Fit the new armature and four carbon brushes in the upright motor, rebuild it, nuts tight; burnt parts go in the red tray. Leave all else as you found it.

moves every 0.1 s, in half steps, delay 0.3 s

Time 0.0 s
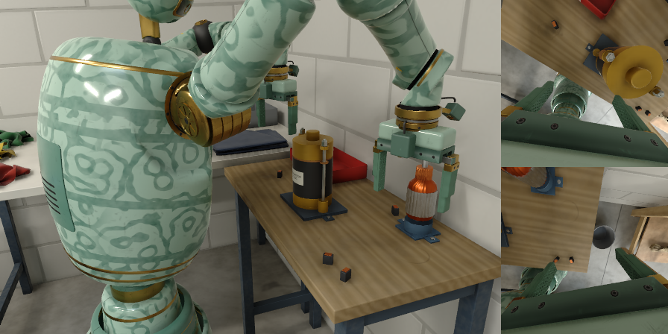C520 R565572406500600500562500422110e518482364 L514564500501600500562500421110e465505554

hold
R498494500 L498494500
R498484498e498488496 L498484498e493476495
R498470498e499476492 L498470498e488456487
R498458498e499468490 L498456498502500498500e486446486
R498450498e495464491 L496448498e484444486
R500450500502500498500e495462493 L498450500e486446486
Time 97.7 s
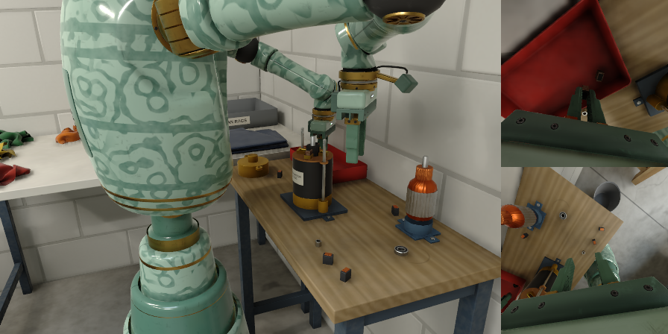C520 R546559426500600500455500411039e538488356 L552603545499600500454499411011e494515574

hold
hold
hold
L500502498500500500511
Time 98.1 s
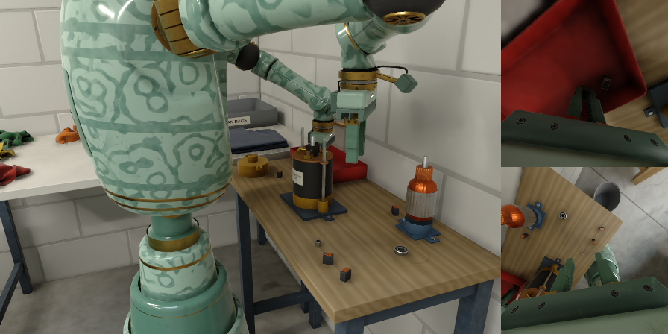C520 R546559426500600500455500411039e538488356 L552610545500600500454500411011e494521571

hold
hold
hold
L498490500
L498480500
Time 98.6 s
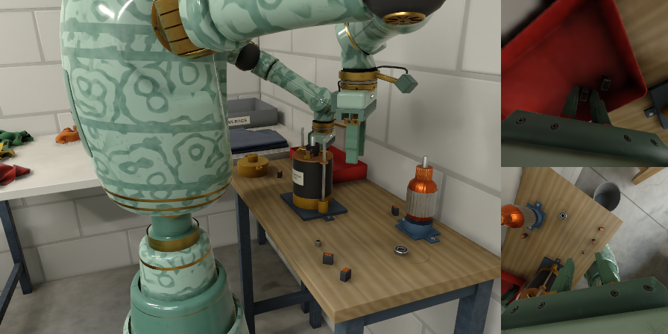C520 R546560426500600500455500411039e538489356 L552611545500600500454500411022e495521571

L500468500
L502460500
L499452492500506500500
L494444481500518500500
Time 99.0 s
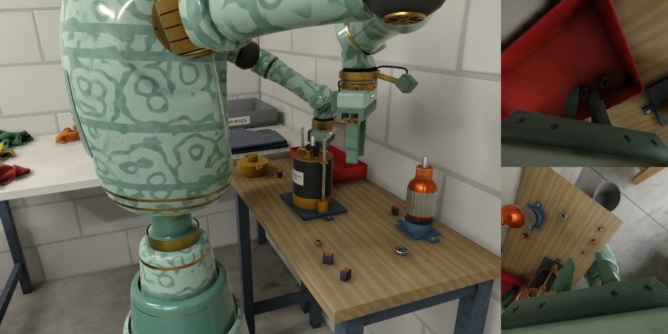C520 R546559426500600500455500411039e538488356 L552608545500600500454500411022e494520571

L490438465498534500505
L486432447498550500500
L482428436500560500500
L482426432500566500500e519458490
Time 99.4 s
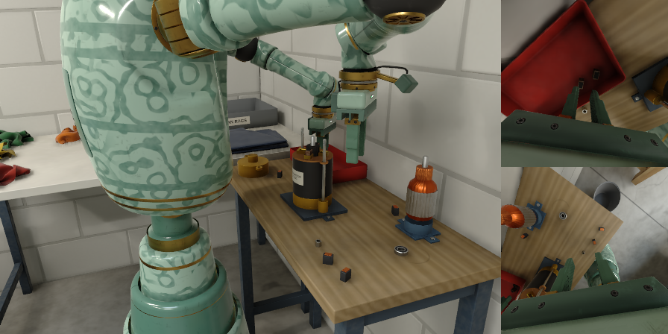C520 R546559426500600500455500411039e538488356 L552597542500600500446500416025e494514574

L482426430500566502500
L482426430500566502500
L482428432500564500500
L482426432498564500500
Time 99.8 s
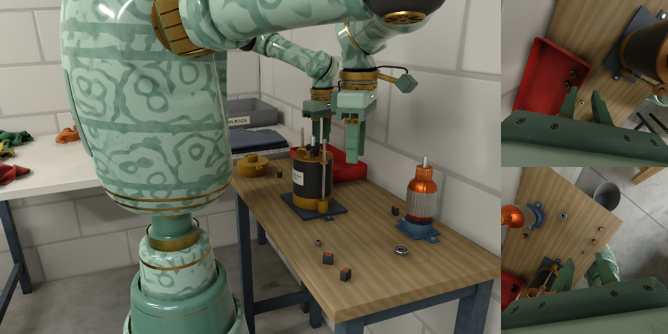C520 R546559426500600500455500411039e538488356 L548581528501600500414500448027e496506575

L482434432498566500500
L482450432500566500500
L482476434500564500500
L482506438500560502500
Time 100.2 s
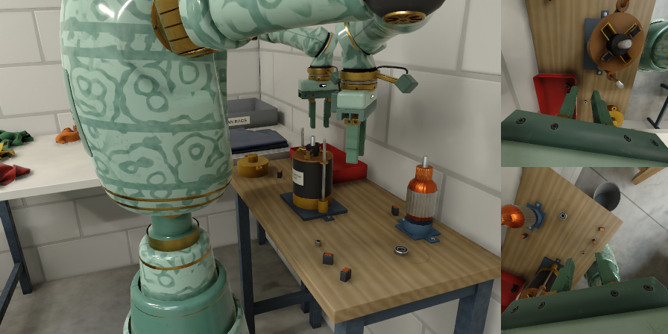C520 R546559426500600500455500411039e538488356 L544565513500600500400500495027e500498570

L486532451498546502500
L493552475498522500500
L497556492
L498548498
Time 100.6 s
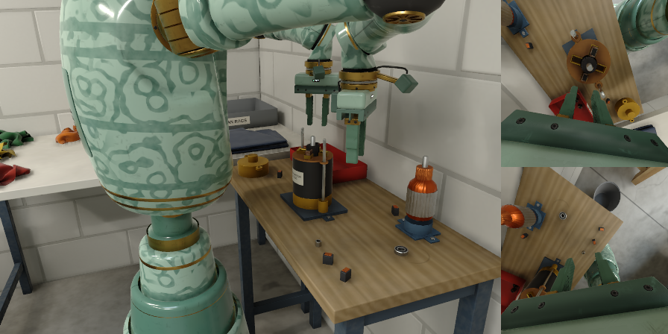C520 R546559426500600500455500411039e538488356 L540563499500600500409499541027e506497562

L500534500
L498520500
L498506500500500498473
hold
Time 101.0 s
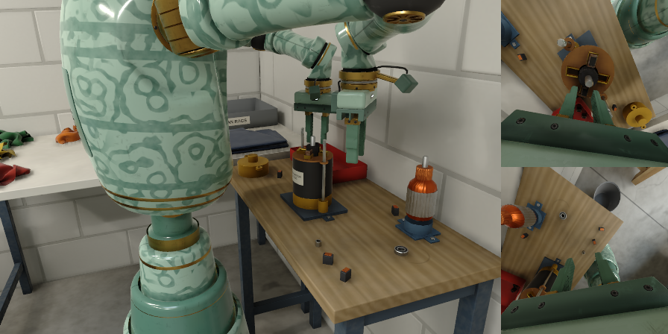C520 R546559426500600500455500411039e538488356 L540574497499600500411499546027e507505560

L500500502
hold
hold
hold
L500486500
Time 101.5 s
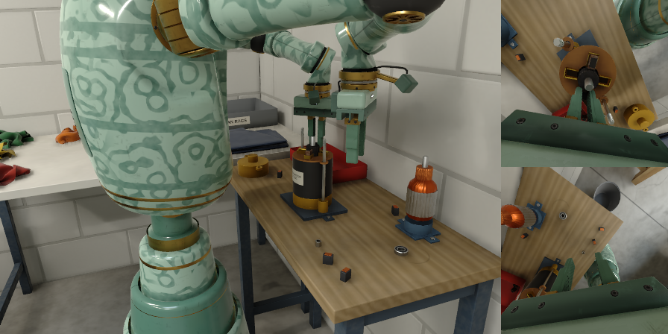C520 R546559426500600500455500411039e538488356 L540575497500600500411500546011e506507560

L500472500
L498460500
L498452500
L500446504
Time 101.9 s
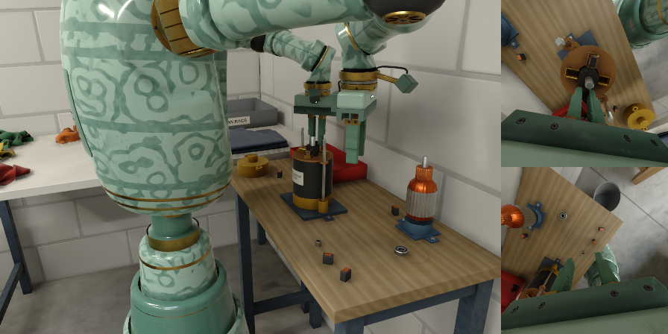C520 R546559426500600500455500411039e538488356 L540573497500600500411500546011e506507560

L502446514
L505468540
L510496565
L512530581
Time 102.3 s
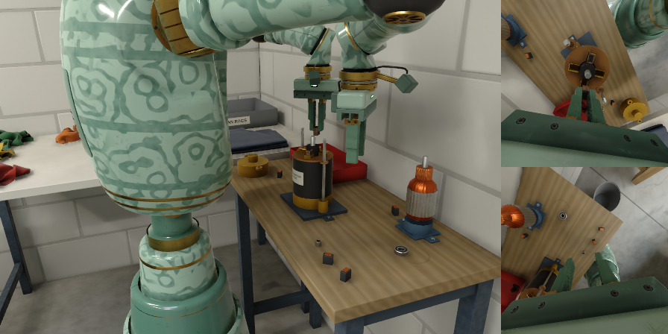C520 R546559426500600500455500411039e538488356 L540563498500600500411501546011e507500561

L512554585
L512564587
L514566587
L514566587
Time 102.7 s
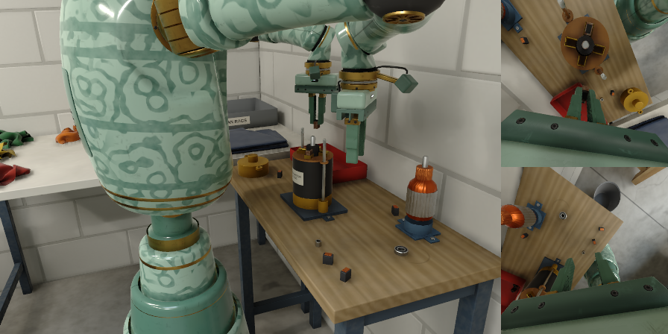C520 R546559426500600500455500411039e538488356 L542565512500600499411500546011e501499569

L512564587
L513564589
L512566587
L512568581
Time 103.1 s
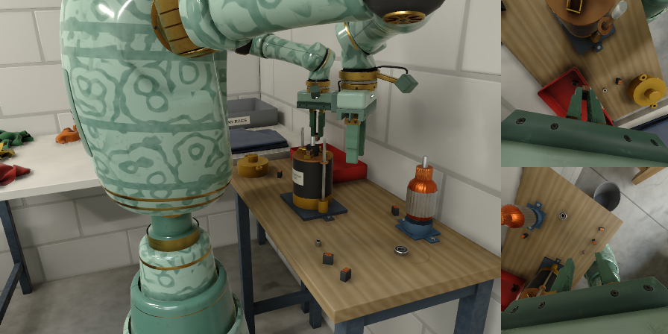C520 R546559426500600500455500411039e538488356 L546579531500600500411500546011e493509577

L510572569
L507572543
L504570520
L502552504
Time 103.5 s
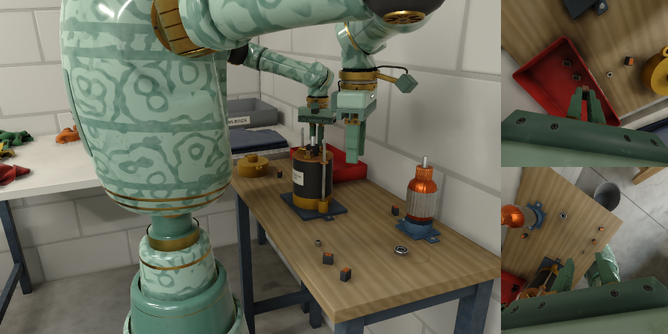C520 R546559426500600500455500411039e538488356 L548594550499600500411499546011e486517580

L502530498
L500520498
L500518498
L500510498500498500500
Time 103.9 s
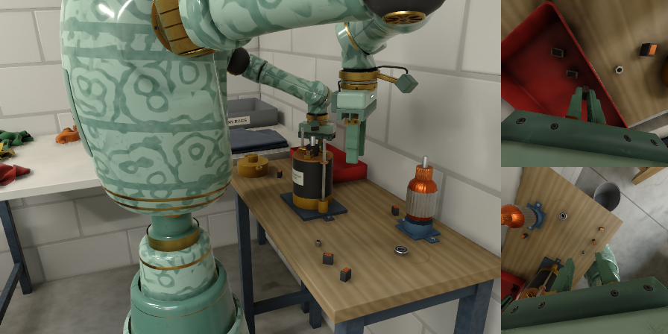C520 R546559426500600500455500411039e538488356 L549608554500600500411500546011e486525577

hold
hold
L500502498500500500511
hold
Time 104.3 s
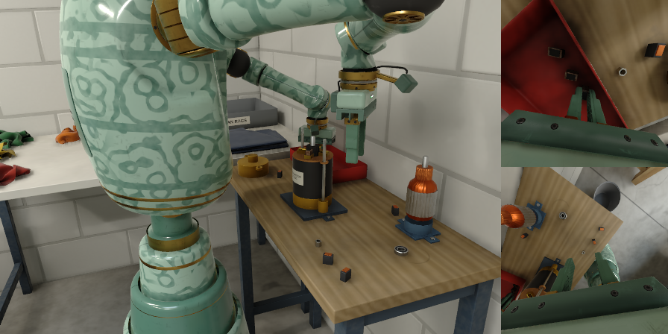C520 R546559426500600500455500411039e538488356 L549610554500600500411500545011e486527575

hold
hold
L500490500
L500480500
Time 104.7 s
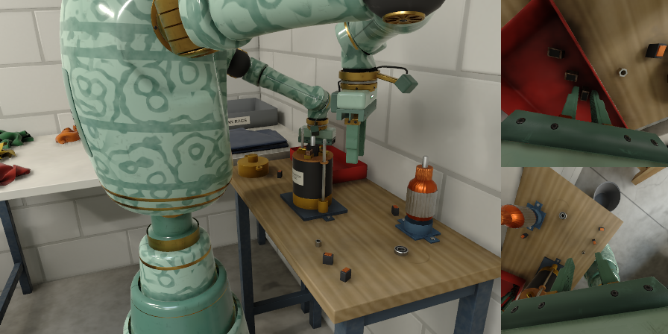C520 R546560426500600500455500411039e538488356 L549611554500600500411500546022e486527575

L500468500
L498460500
L497452492
L493446479
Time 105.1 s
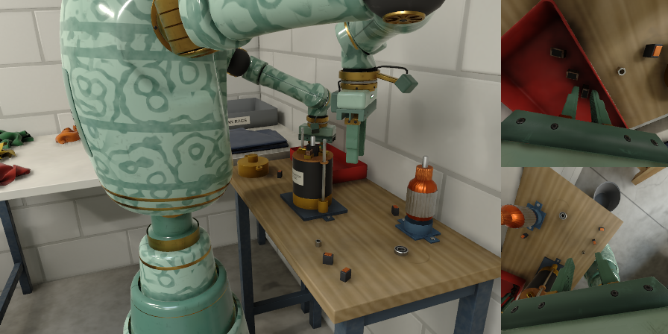C520 R546559426500600500455500411039e538488356 L549608554500600500411500545022e486526576

L491440461
L487436441
L483432427500500500505e520462500
L481430422
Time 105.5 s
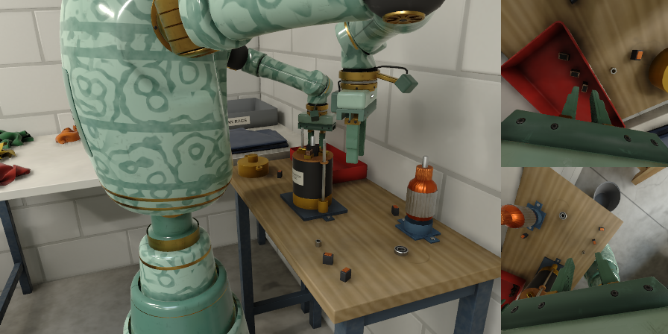C520 R546559426500600500455500411039e538488356 L548597551500600500411500545022e485521579

L483430422
L483430422
L482430420
L483430422
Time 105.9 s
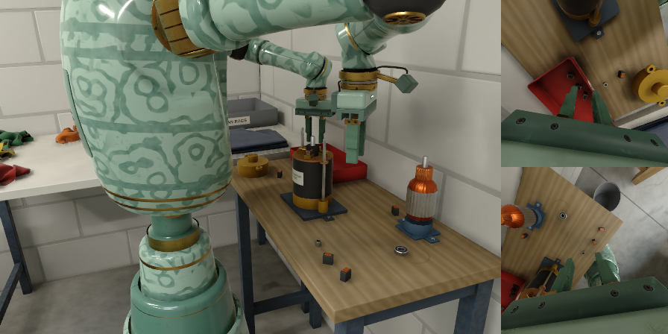C520 R546559426500600500455500411039e538488356 L545582535501600500411500545027e488513580

L481432422
L480438418
L479454410
L478478404500500502500
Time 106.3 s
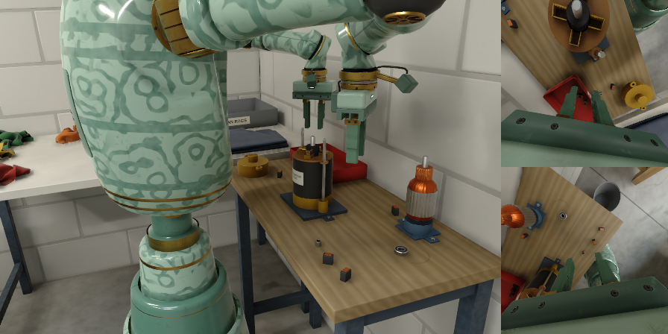C520 R546559426500600500455500411039e538488356 L541567518501600500411501545027e495504575

L478502402
L479522406
L481538426
L489552455
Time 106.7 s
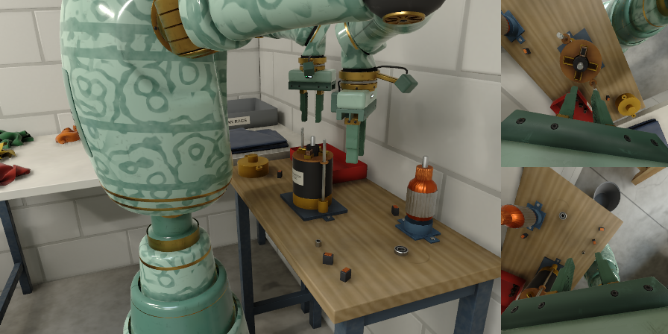C520 R546559426500600500455500411039e538488356 L537560498500600501411500545027e504496565

L493556479
L497548494
L500532500
L500518500
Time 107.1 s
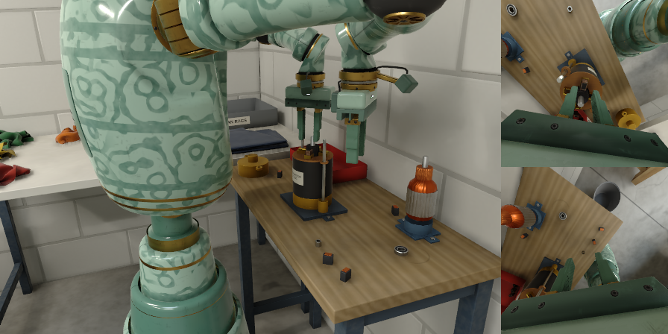C520 R546559426500600500455500411039e538488356 L533569484500600501411499545027e511501552

L500508500
hold
hold
L498500500500500500473
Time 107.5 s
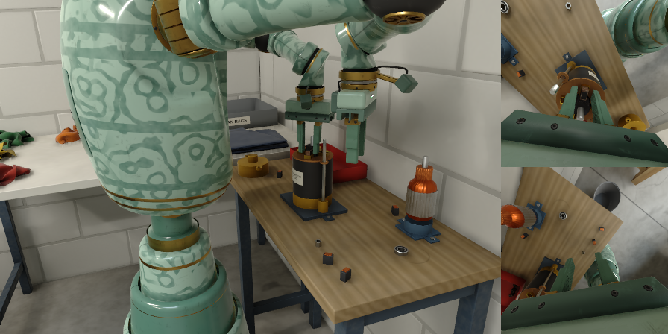C520 R546559426500600500455500411039e538488356 L533575484500600500411500545027e511507551

hold
hold
hold
hold
hold
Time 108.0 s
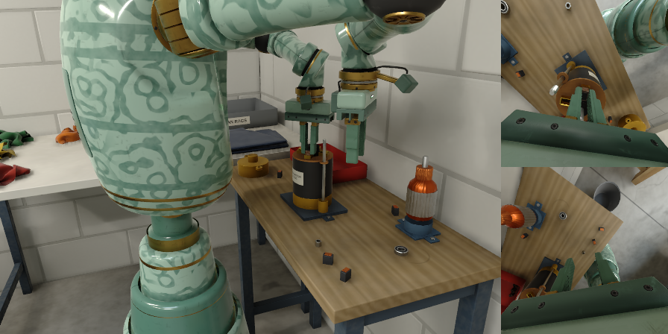C520 R546559426500600500455500411039e538488356 L533576484500600500411500545011e511507551

L500480500
L500462502
L500448502
R498498504500500500505 L498442502
R497498523 L501438510
R493498545500500500509 L503438524
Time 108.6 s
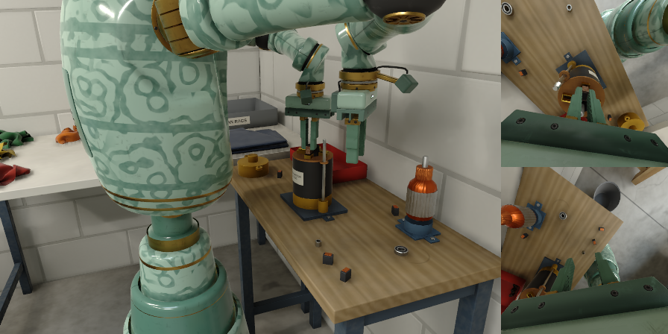C520 R546559426500600500455500411039e538488356 L533572484500600500411500545011e511504552

R488498572 L506450554
R485498594500500500510 L512466583
R482498605 L516484601
R481498607500500500511 L517498605
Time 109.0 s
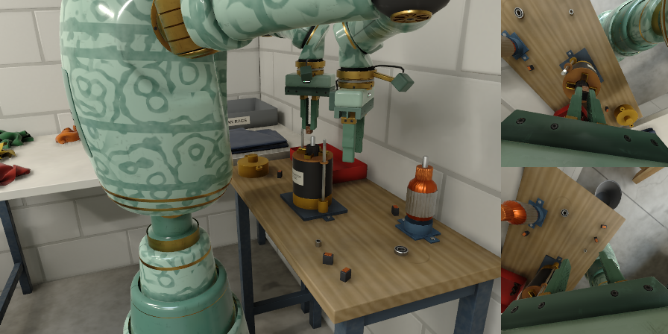C520 R545559430500600500455500411054e542488360 L534558487500600500411500545011e510494554

R481498607502500498500 L516524599
R481502607502500498510 L513548593
R482512605 L513560589
R484524601502500500512 L512564587500500498500
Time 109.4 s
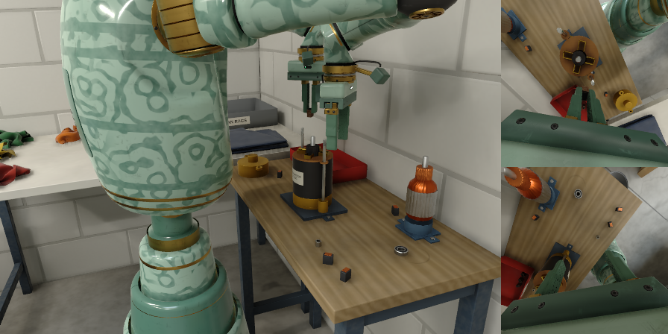C520 R542559452500600499455499411075e554488383 L537554507500600500411500545011e501492569

R485536596 L514566585
R486546588 L512566585
R490548566 L512564585
R493546543 L514562587
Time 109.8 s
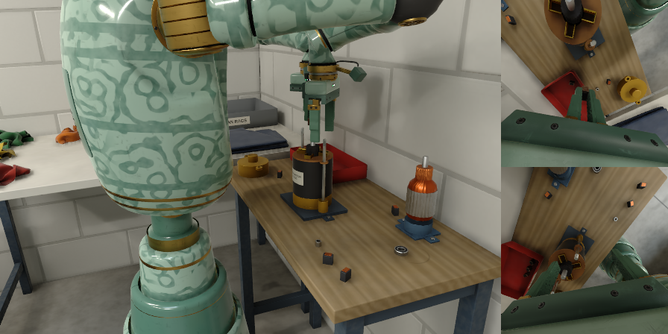C520 R538562475500600499455499411097e558490408 L540566527500600500411500545011e491502579

R496540521 L514562585
R500536504 L514564581
R500526498 L513570571
R500512498 L509574555
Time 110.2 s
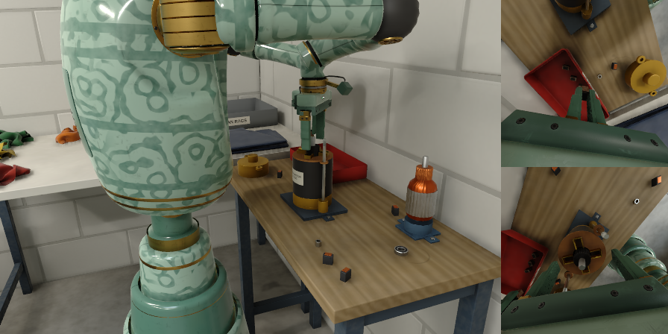C520 R535572490500600499454499411097e556498424 L543581546499600500411500546011e484511584

L506574532
R500500498 L503568512
L502550498
L500532496
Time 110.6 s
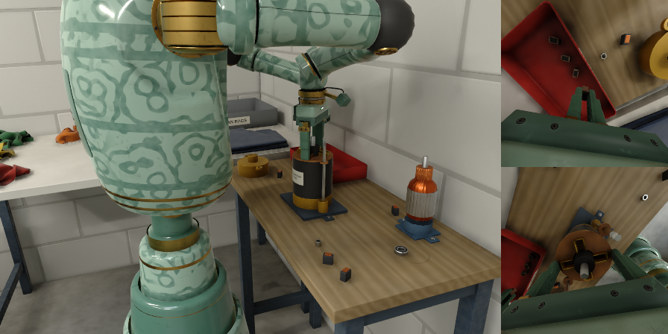C520 R535577491500600500455500411097e556501425 L545596562499600500411499546011e481519584

L500522496
L500520498
R500500500
hold
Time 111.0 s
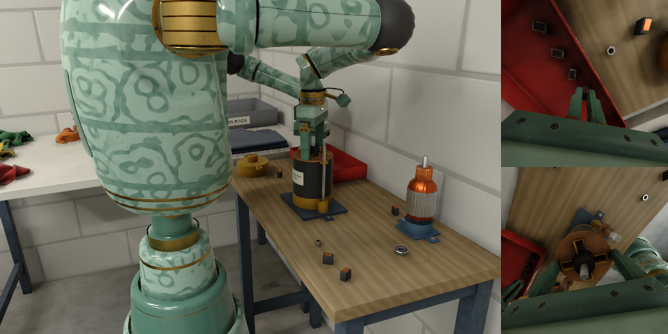C520 R535578491500600500455500411097e556502425 L546608564500600500411500546011e481525580

R500500500500500500460
R500498500500500500460
R500498500500500500460
R500498500500500500490
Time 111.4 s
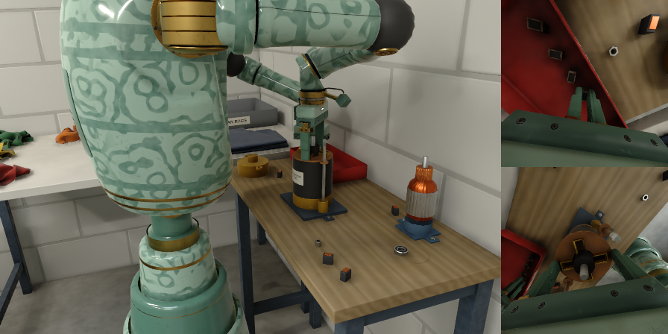C520 R535578491500600500455500411097e556502425 L546610564500600500411500546011e482526579

R500500500500500500490
R500500500500500500490
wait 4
L500502498500500500511
hold
hold
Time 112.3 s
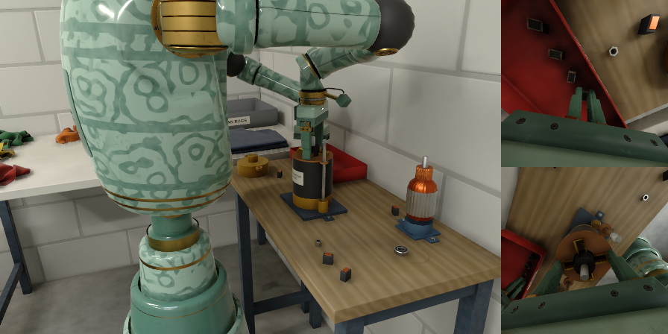C520 R535578491500600500455500411081e556502425 L546610564500600500411500546011e482526579

hold
R498490500 L500492500
R498474500 L500480500
R498458500 L498466500
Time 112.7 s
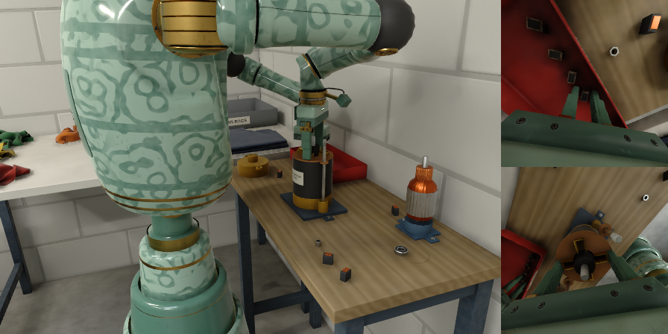C520 R536578491500600500455500411081e556502425 L546611564500600500411500546022e482527579

R498452498 L498458500
R500452498 L499452492500498500500
R500450500 L497448478500494500500
R498450500 L495444458500488500505
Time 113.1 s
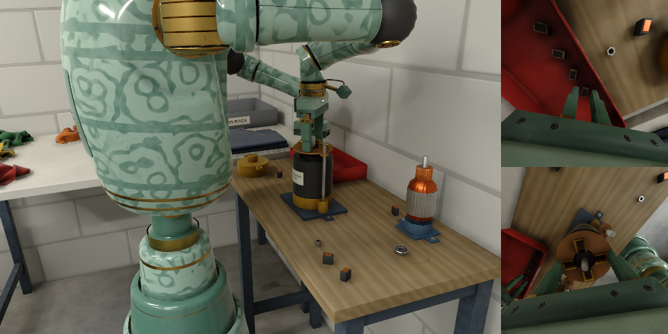C520 R535571491500600500455500411081e556498424 L546606564500600500411500546022e481525581

R498452500 L490440437498480502500
R501456494 L489436423500476502500
R506464481 L488436417500474500500
R513476460 L490436417500474500508
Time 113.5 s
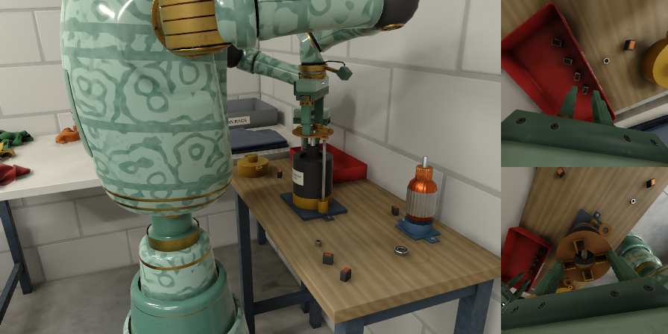C520 R535561491500600500455500411081e556492423 L545594557500600500408500539027e481519583

R520488435 L490434417500476502500
R526498416 L490434415500476502500
R531500406 L488434415498474502500
R531506402 L488434417498474502508
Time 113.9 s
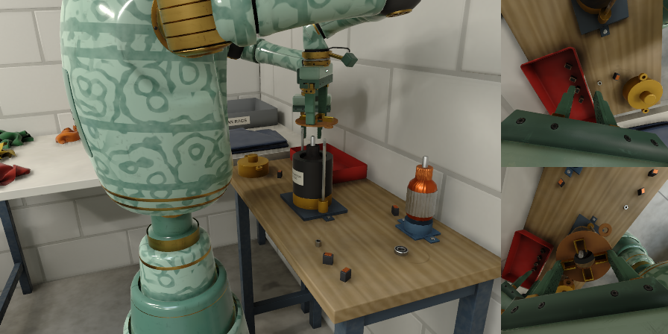C520 R537554484500600500455500411081e557486418 L543580540501600500402501521035e485513582

R529516404 L488434417500474500500
R526538414 L488446413500474500504
R522564433 L487464405500472502500
R516584450498500500500 L488492403500470502506
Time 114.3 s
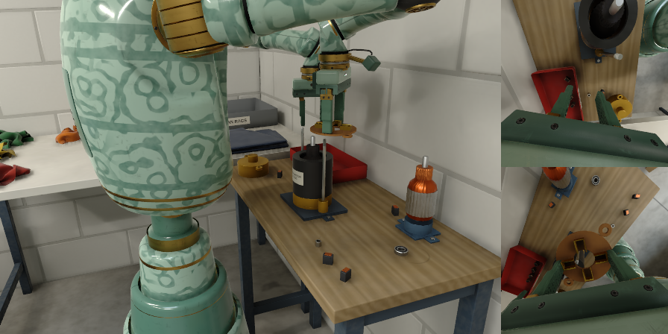C520 R544555464500600501455501411081e557485397 L541566521500600500400500502043e493503577

R512594462 L489524407500470500500
R508596469 L489544423498476500500
R507598471 L492552447498484500500
R509596471 L494548470498490500500
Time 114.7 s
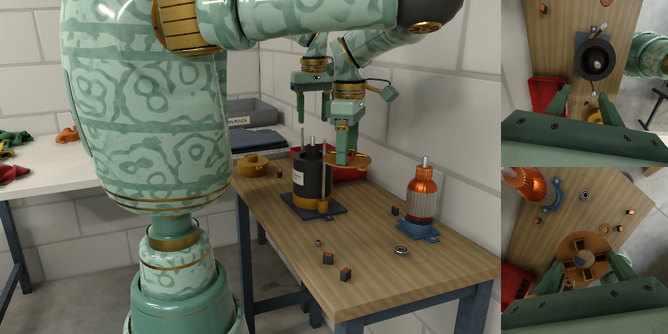C520 R549571451500600500455500411081e554492383 L538561501500600501402500480053e504495566

R509594471 L497538488
R507586475 L500532498
R504572481 L500530502
R501556488 L498526500
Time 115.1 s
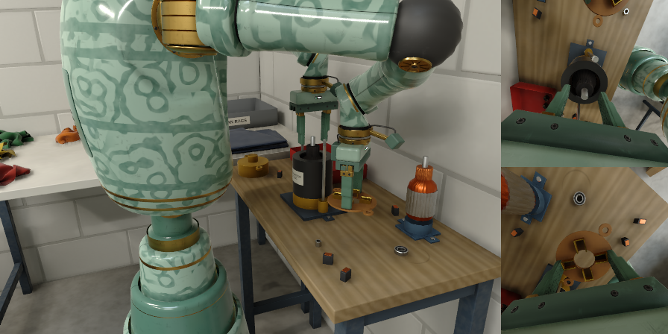C520 R551592444500600500454500411081e553503380 L537572490499600500405499469053e509501556

R501540494 L498514500
R500532498 L498506500
R500530498500498500500
R500522500
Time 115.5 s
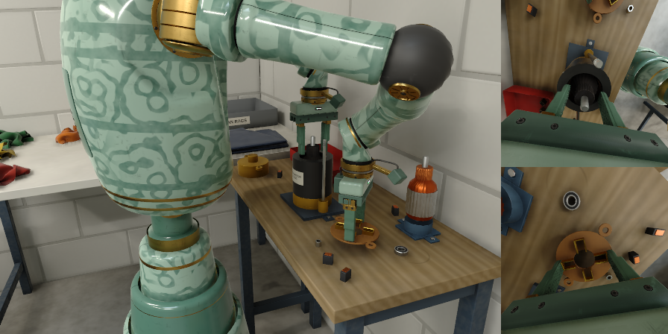C520 R552607441500600500454500411081e551512380 L537578490499600500405499469053e509506555

L500500500
hold
hold
L500498500500500500460
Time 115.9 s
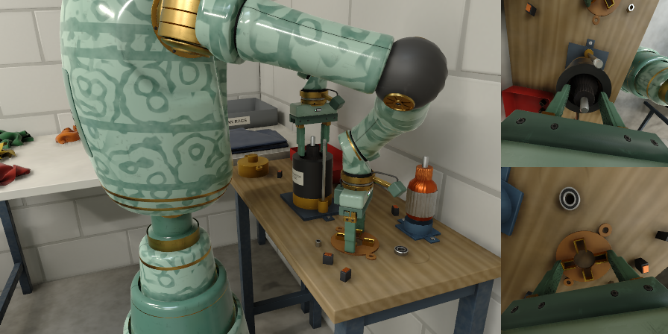C520 R552613441500600500455500411081e551516382 L537578490500600500405500469053e509506555

L500498500500500500460
L500500500500500500460
L498500500500500500490
L498500500500500500490
L498500500500500500490
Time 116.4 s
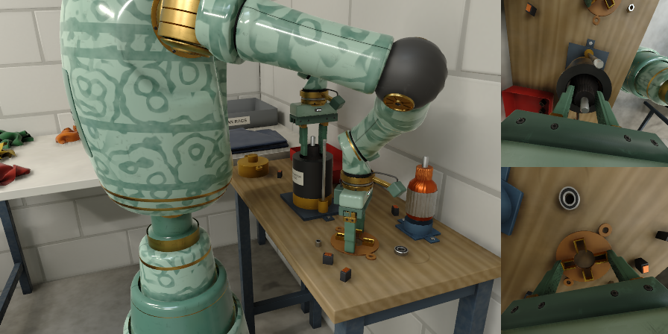C520 R552613441500600500455500411081e551516381 L537578490500600500405500469034e509506555

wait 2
R498502500500500500512 L498484500
L498464500
L500438498
R498500498 L500418498
